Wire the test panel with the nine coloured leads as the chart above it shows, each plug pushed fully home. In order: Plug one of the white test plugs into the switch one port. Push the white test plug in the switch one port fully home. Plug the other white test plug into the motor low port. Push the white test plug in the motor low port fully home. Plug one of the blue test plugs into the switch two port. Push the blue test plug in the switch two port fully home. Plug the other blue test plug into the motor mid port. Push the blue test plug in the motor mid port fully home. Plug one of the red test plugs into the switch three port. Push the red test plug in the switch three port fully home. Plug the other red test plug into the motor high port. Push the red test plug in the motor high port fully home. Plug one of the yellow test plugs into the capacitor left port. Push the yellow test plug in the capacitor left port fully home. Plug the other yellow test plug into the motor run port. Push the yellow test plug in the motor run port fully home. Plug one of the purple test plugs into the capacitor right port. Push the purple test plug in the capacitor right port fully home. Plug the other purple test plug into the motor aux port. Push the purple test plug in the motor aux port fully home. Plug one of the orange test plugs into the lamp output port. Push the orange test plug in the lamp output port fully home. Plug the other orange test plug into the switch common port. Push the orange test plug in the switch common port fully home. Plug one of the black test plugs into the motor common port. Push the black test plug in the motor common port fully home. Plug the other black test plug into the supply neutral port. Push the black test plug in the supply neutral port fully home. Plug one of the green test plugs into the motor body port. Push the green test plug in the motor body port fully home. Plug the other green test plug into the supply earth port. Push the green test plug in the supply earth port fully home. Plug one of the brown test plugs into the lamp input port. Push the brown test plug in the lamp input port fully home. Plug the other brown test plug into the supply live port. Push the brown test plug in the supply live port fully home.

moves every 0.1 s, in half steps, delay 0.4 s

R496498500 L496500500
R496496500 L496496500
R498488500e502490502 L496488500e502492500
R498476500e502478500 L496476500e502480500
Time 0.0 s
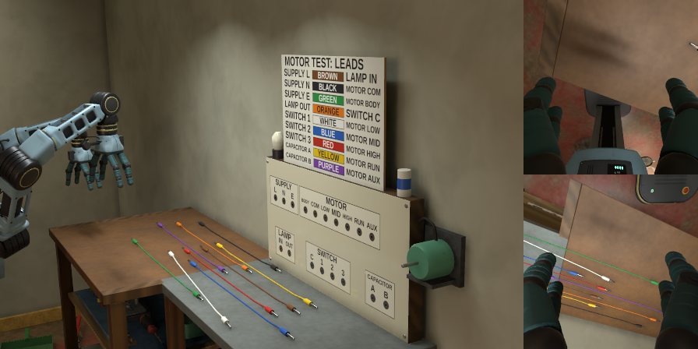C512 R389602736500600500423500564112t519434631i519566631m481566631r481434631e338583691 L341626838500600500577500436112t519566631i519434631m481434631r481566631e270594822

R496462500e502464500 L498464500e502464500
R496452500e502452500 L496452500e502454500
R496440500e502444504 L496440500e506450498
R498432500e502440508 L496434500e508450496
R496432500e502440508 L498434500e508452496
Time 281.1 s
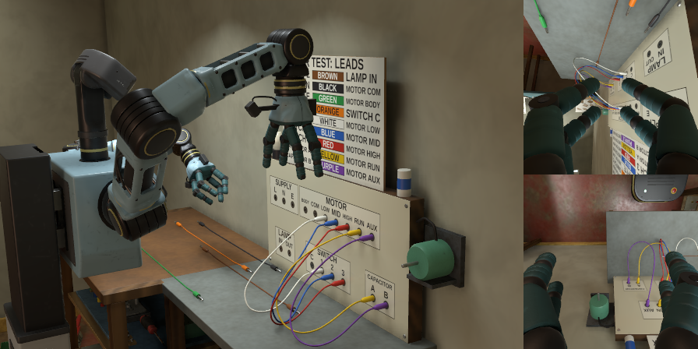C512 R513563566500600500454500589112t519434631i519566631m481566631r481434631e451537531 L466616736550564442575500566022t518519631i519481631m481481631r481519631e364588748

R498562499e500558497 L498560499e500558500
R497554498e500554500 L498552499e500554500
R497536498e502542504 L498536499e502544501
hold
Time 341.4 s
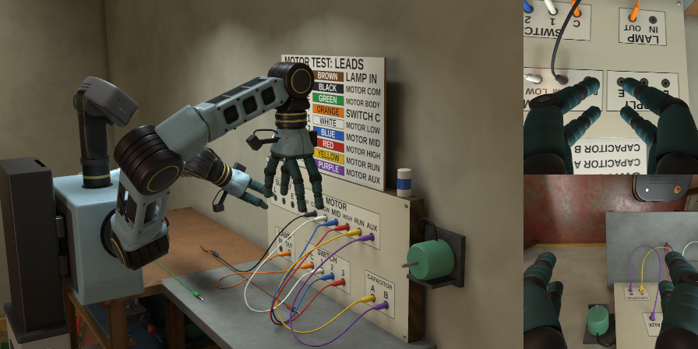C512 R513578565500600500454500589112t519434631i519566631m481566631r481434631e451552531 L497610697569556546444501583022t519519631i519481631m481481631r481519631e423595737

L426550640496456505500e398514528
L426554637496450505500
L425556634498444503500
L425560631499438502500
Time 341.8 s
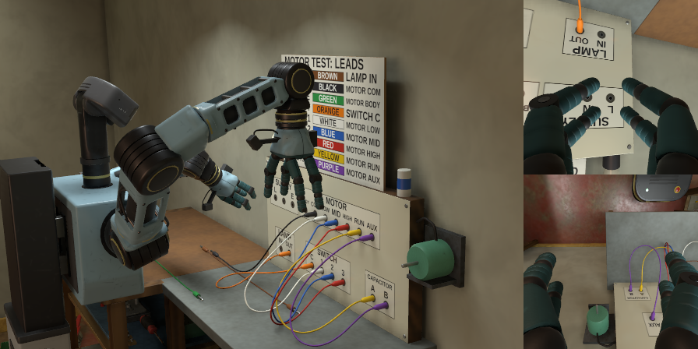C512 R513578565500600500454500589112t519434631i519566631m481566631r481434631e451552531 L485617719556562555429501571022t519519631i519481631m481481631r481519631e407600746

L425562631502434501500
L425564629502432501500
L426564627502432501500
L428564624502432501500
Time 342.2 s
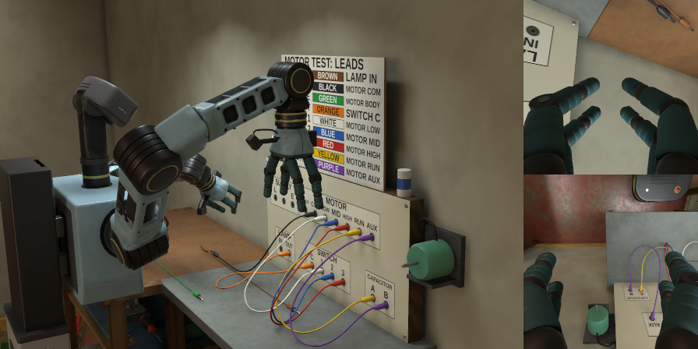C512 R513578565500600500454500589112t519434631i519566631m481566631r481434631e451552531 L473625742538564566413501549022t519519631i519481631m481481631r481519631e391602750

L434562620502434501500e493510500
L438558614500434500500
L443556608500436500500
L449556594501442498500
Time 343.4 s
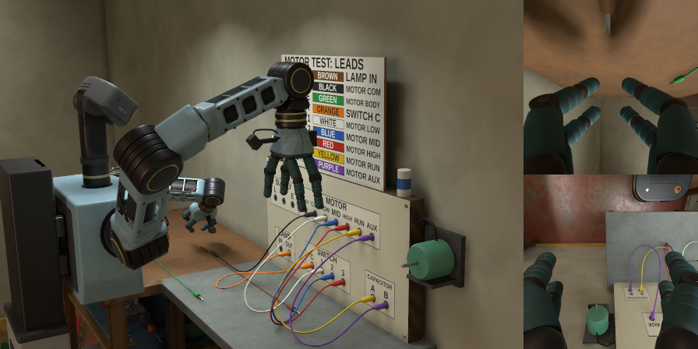C512 R513578566500600500454500589112t519434631i519566631m481566631r481434631e451552531 L443654794466564568410500455022t519519631i519481631m481481631r481519631e386610750

hold
hold
hold
L500498497
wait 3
B500499500
B500491500
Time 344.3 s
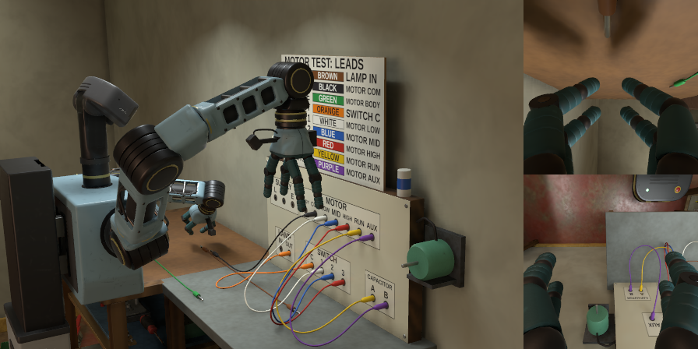C512 R513578566500600500454500589112t519434631i519566631m481566631r481434631e451552531 L443656795465564568411500455022t519519631i519481631m481481631r481519631e386611750

B500476500
B500462499
B499455499
B499458499
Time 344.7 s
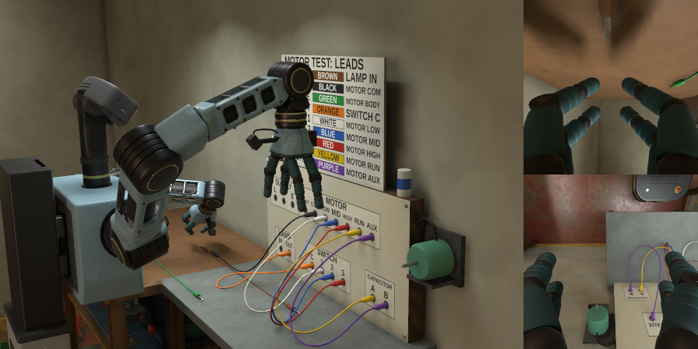C512 R513577565500600500454500589112t519434631i519566631m481566631r481434631e451552531 L443656795465565568411500455022t519519631i519481631m481481631r481519631e387611750

B500468500
B500484500
hold
hold
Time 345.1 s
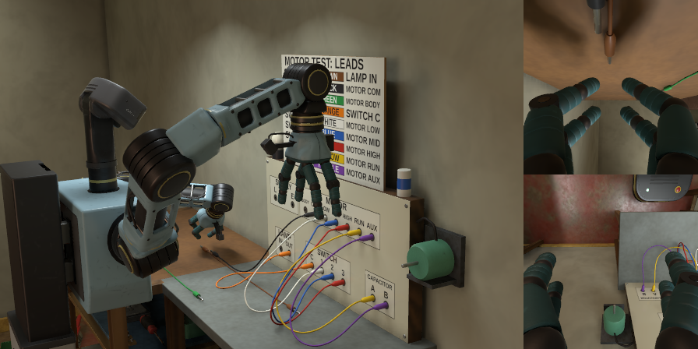C512 R521578549500600500454500589112t519434631i519566631m481566631r481434631e458552518 L451656779465564568411500455022t519519631i519481631m481481631r481519631e393611737

hold
hold
hold
hold
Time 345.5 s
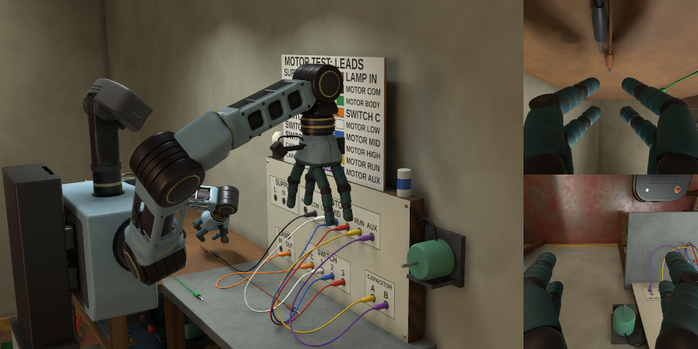C512 R523577545500600500454500589112t519434631i519566631m481566631r481434631e461551511 L454656775465565568411500455022t519519631i519481631m481481631r481519631e397611729

hold
hold
hold
hold
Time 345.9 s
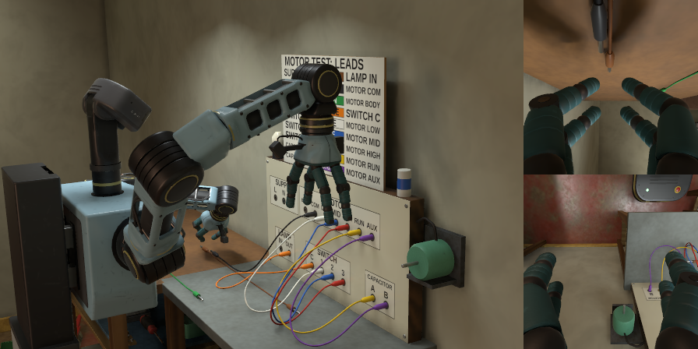C512 R524578544500600500454500589112t519434631i519566631m481566631r481434631e461552511 L454656774465564568411500455022t519519631i519481631m481481631r481519631e397611729

L496504502
L494514508
L492526517
L490536523500502500500
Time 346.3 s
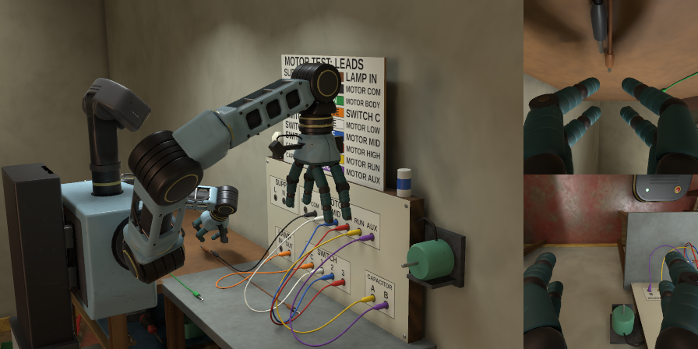C512 R523578545500600500454500589112t519434631i519566631m481566631r481434631e461552511 L454656775465564568411500455022t519519631i519481631m481481631r481519631e397611729

L489540524
L490538520
L492532514501502498500
L494526508t500496500i500504500m500504500r500496500
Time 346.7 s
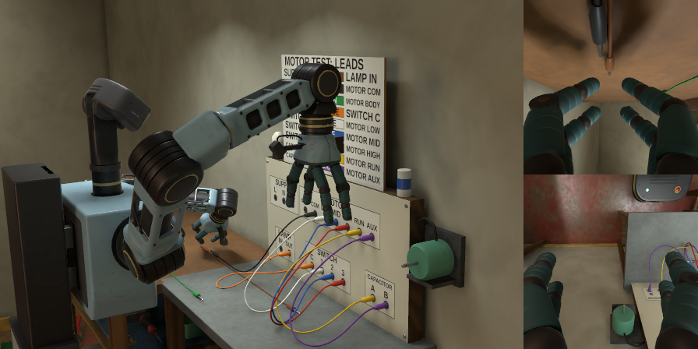C512 R523578545500600500454500589112t519434631i519566631m481566631r481434631e461552511 L453659776465564568411500455022t519519631i519481631m481481631r481519631e397611729

L495518506t500496499i500505499m500504499r500495499
L495512504t500497500i500503500m500503500r500497500
L497506500t500497499i500504499m500504499r500496499
Lt500494498i500508497m500508497r500492497
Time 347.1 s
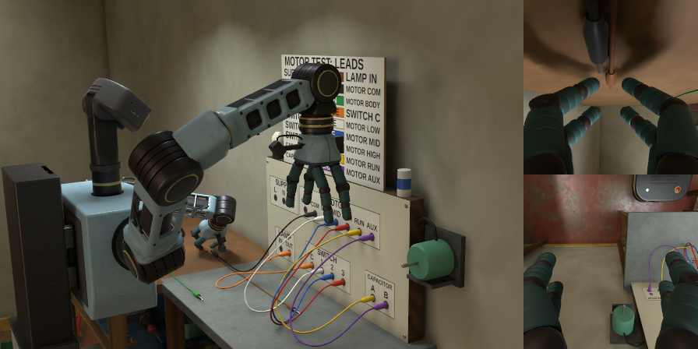C512 R524578545500600500454500589112t519434631i519566631m481566631r481434631e461552511 L452665780466564569410500455022t519519631i519481631m481481631r481519631e397613729

Lt500492497i500512496m500511496r500489496
Lt500492497i500512496m500510496r500490496
Li500511496m500508497r500492497
L497502500t500493498i500511496
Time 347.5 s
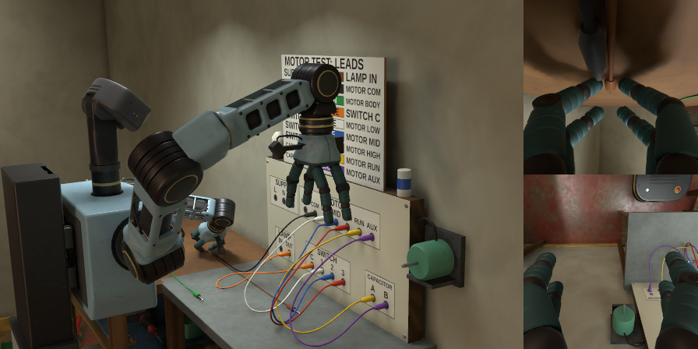C512 R523578544500600500454500589112t519434631i519566631m481566631r481434631e461552511 L451667780466564569410500456015t518515631i519484631m481485630r481514630e397613729

L497498500
L497490500r500495498
L497480500
L498470499i500510497m500503499r500497499
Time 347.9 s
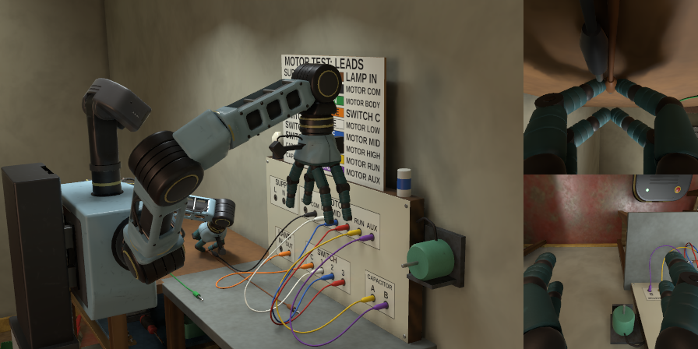C512 R524578545500600500454500589112t519434631i519566631m481566631r481434631e461552511 L451667780466564569410501456008t518512629i519488629m481493627r481506627e397614729

L498462499t500497499i500505499m500499501r500501501
L498460499t500498499i500504499m500498501r500502501
L498462499t500498500m500498501
L498470499
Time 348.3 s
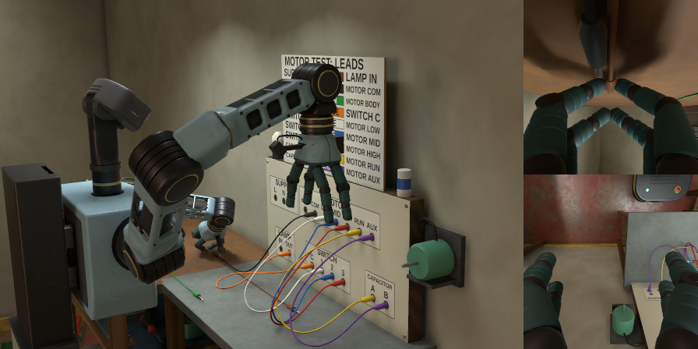C512 R524578545500600500454500589112t519434631i519566631m481566631r481434631e461552511 L451665780466564569410500456007t518511630i519488630m481493627r481506627e396613729

L498480499i500505498
hold
hold
Lt501496498m500501500r500499500
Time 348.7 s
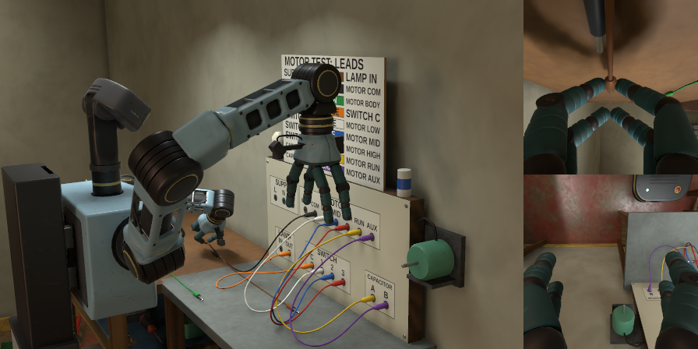C512 R523578545500600500454500589112t519434631i519566631m481566631r481434631e461552511 L451659780466564569410500456009t518512630i519487630m481492628r481508628e395611729

hold
hold
hold
L488490499500502500500
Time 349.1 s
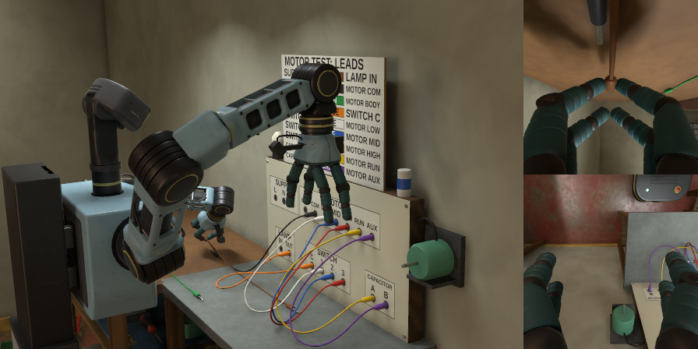C512 R524578545500600500454500589112t519434631i519566631m481566631r481434631e461552511 L451657780466564569410500456008t518512631i519487630m481491629r481508628e395611729

L477478497500504500500
L455460496500506500500
L435444496500510500500
L416438504500510500500t499497499i500507498m500501500
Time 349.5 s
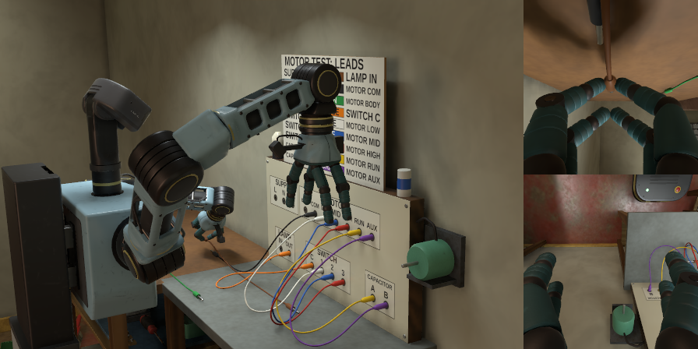C512 R524578545500600500454500589112t519434631i519566631m481566631r481434631e461552511 L451657780466564569410500456008t519511630i519487630m481492629r481507629e395611729

L404440515500510500500t499496499i500508497m500503499r500498499
L395452529t500495499i500510497m500504499r500496499
L392466543t500493498i500511496m500505498r500495498
L389478554t500496499i500506498m500500501r500499500
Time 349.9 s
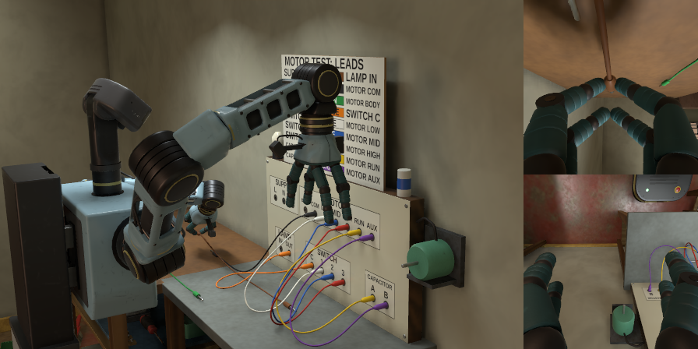C512 R524578545500600500454500589112t519434631i519566631m481566631r481434631e461552511 L444651780470564570408500460008t519511630i519487630m481492629r481507629e387608730

L391486561i500505498m500499500r500501500
L395498566t500497499
L402508574
L411522581m500501500r500499500
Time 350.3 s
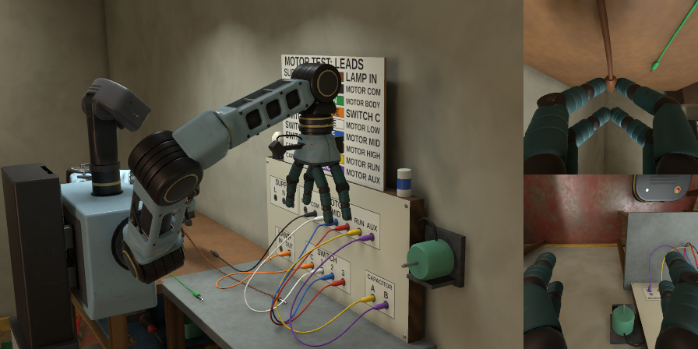C512 R523578545500600500454500589112t519434631i519566631m481566631r481434631e461552511 L427644785472564571407500463007t519511631i519488630m481493628r481506628e370602726

L421534588t500495498i500508497m500502499r500498499
L428544591t500494498i500509497m500504499r500496499
L430548592t500493497i500510496m500505498r500495498
L432548594i500512495m500506497r500494497
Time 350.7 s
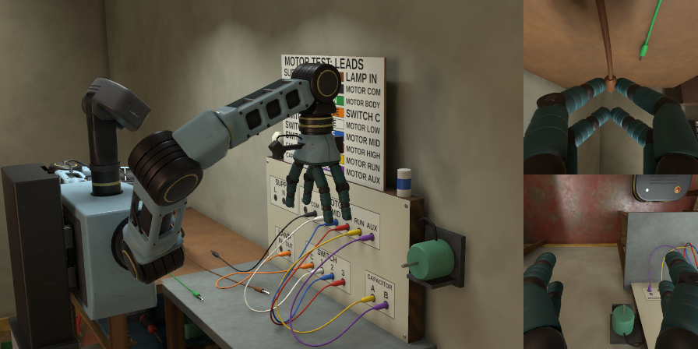C512 R523578545500600500454500589112t519434631i519566631m481566631r481434631e462552511 L410644797472564571407500463008t518512631i519488630m481492629r481507629e360598722

L433550592t500492496i501513494m500507496r500493496
L439550584m500507497r500493497
L449552574t500491497i501514494m500507497r500493497
L464550558
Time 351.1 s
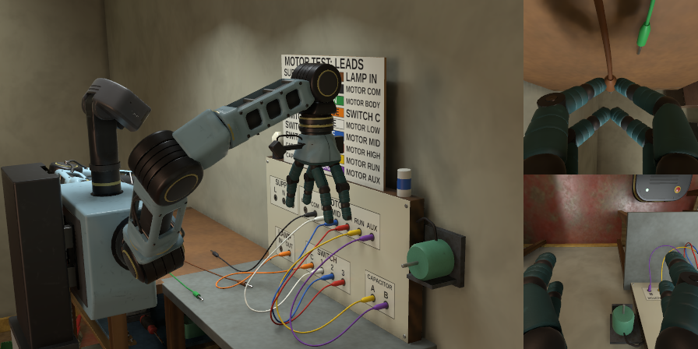C512 R523578545500600500454500589112t519434631i519566631m481566631r481434631e462552511 L398651812472565571407500463007t518511630i519488630m481493629r481506628e359598721

L476546542
L486534525
L493524512t500494498i500511496m500506498r500495498
Lt500498499i500504499m500502499r500498499
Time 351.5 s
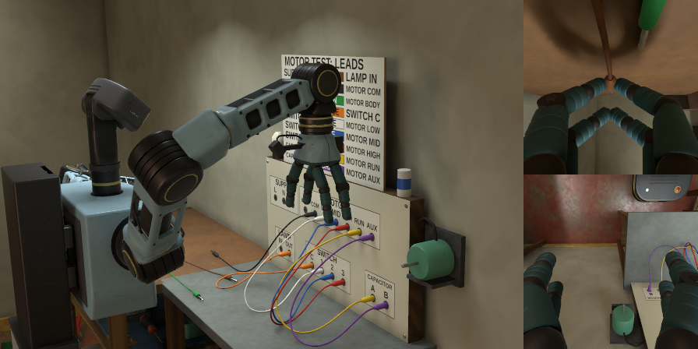C512 R523578545500600500454500589112t519434631i519566631m481566631r481434631e462552511 L388660827472565571407500463006t518511630i519488630m481494628r481506628e365602724

Lt500501500i500499500m500499500r500501500
L501500498500502500500t500503500i500497500m500497500r500503500
Lt500505500i500495500m500495500r500505500
L500498497t500507500i500494500m500492501r500508501
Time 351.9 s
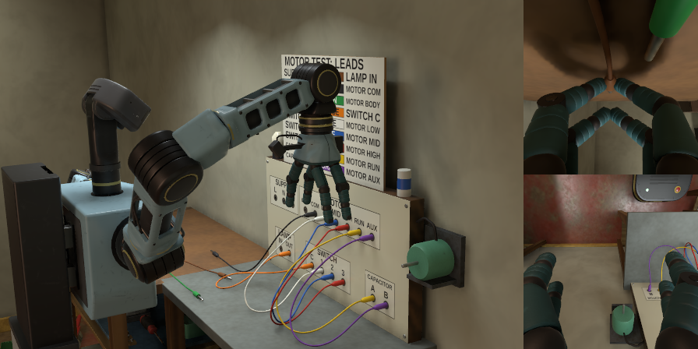C512 R523578545500600500454500589112t519434631i519566631m481566631r481434631e461552511 L385666831472564571407500463007t518511631i519488630m481494628r481506628e370605726

Lt500505500i500496500m500492502r500509502
Lm500493502r500507502
hold
Lm500497501r500503501
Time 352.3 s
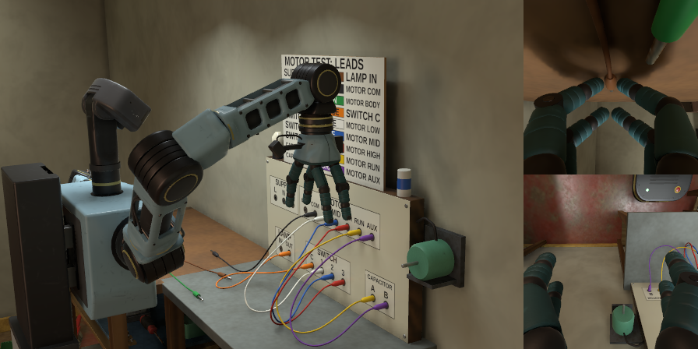C512 R523578545500600500454500589112t519434631i519566631m481566631r481434631e461552511 L386666831472564571407500464015t518515631i519484631m481490629r481510628e371606726

hold
hold
hold
L500498497
hold
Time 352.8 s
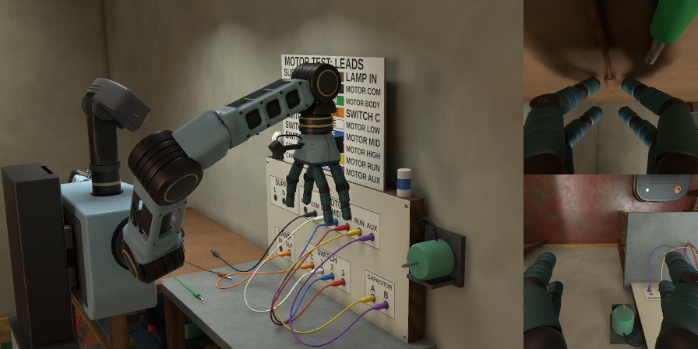C512 R523578545500600500454500589112t519434631i519566631m481566631r481434631e461552511 L386666831472565571407500464021t518519631i519481631m481482631r481518631e370606726

hold
L500490497
L501480496
L502460494
L507442488
L522432471
L543434453500502500500
L572446429500504500500
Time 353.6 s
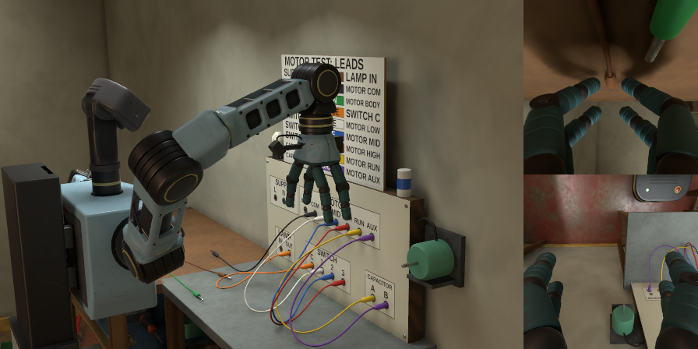C512 R523578545500600500454500589112t519434631i519566631m481566631r481434631e461552511 L386665831472565571407500464021t518519631i519481631m481481631r481518631e370605726

L596458410500506500500
L613468397500506500500
L619472392500506500500
L623476390500506500500
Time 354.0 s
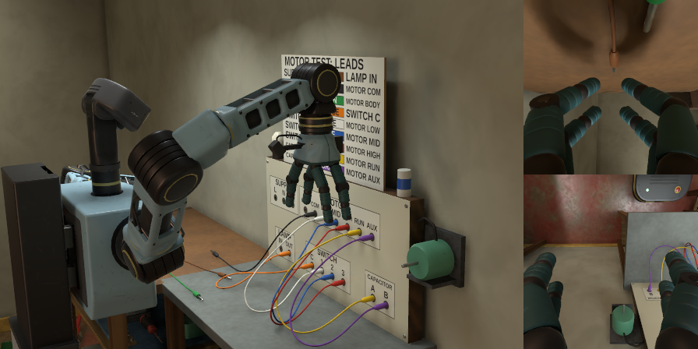C512 R523578545500600500454500589112t519434631i519566631m481566631r481434631e461551511 L389656827473565571407500464021t518519631i519481631m481481631r481519631e365602725

L623480390500506500500
L622486392500506500500
L619494392
L618500394500504500500
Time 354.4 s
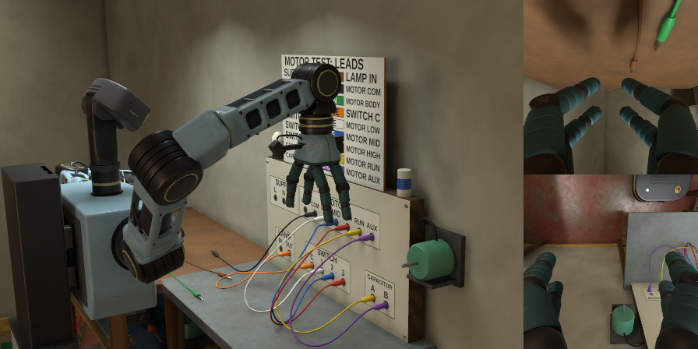C512 R523578545500600500454500589112t519434631i519566631m481566631r481434631e462551511 L406650812475564572405500467021t518519631i519481631m481481631r481519631e363600723

L618504394500504500500
L620506395500504500500e588528519
L617508395500504500500
L608512401500504500500
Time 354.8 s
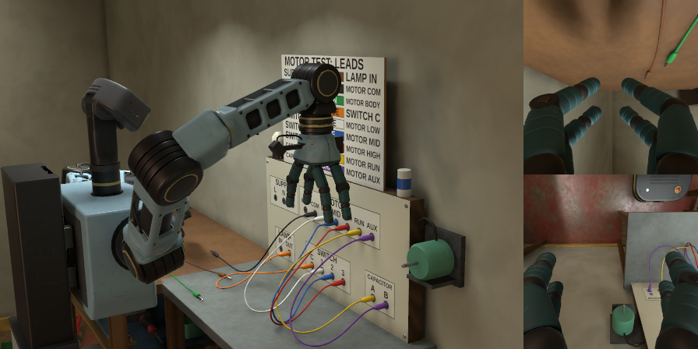C512 R523578545500600500454500589112t519434631i519566631m481566631r481434631e461551511 L427647795478564573404500471021t518519631i519481631m481481631r481519631e369602726

L593520410500504500500
L568532424
L543540440
L524538458
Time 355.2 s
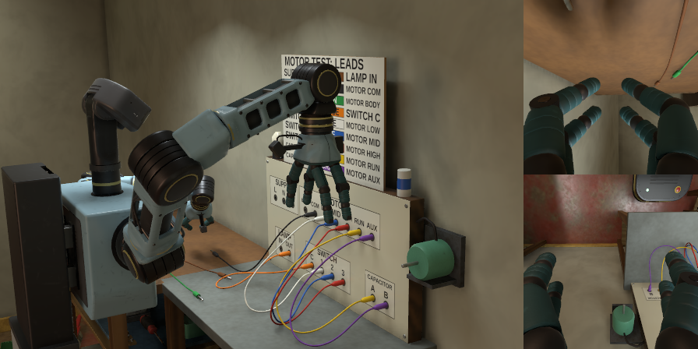C512 R523578545500600500454500589112t519434631i519566631m481566631r481434631e461551511 L447648778479564574404500473021t518519631i519481631m481481631r481519631e382607729

L511532473
hold
hold
hold
